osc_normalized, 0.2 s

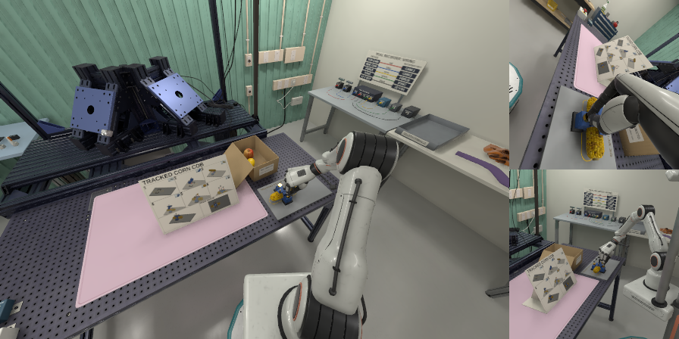R 592 -56 90, 12 13 -98, -10 99 12, 0, tips 18 61 175, 24 73 178, 9 64 89, -14 61 80, -31 59 72. Base. Camera 20 153 848, 71 -2 -70, -3 -100 0

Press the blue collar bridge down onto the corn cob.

[0.009, 0.002, 0.068, 0.007, -0.004, 0.023, 1.00, 0.000, 0.000, 0.000, 0.000, 0.000, 0.000, 0.000, 0.000, 0.000, 0.000, 0.000, 0.000, 0.000, 0.000, 0.000, 0.000, 0.000, 0.000]
